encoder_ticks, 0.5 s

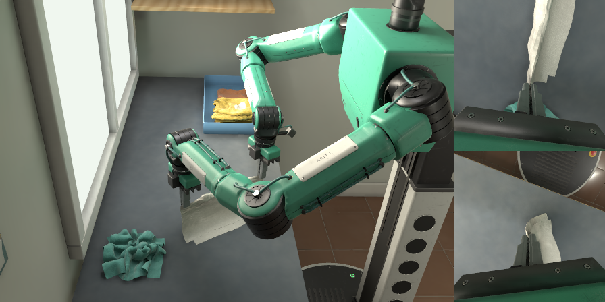R joints 63 34 -101 125 -124 83 66, 359 -93 890, 0 0 -100, -49 87 0, 2. L joints 62 20 -81 83 64 -86 -88, 601 50 890, -1 0 -100, -50 86 1, 2. Torso joints 756. Base. Camera 542 1113 1782, -5 -83 -55, -100 3 3
2761,2438,904,3473,638,2992,2797,2,2748,2273,1130,2990,2776,1070,1046,2,756,0,0,2048

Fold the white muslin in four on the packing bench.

2738,2527,892,3408,655,2858,2663,5,2745,2146,1102,2797,2760,1080,996,0,756,0,0,2048
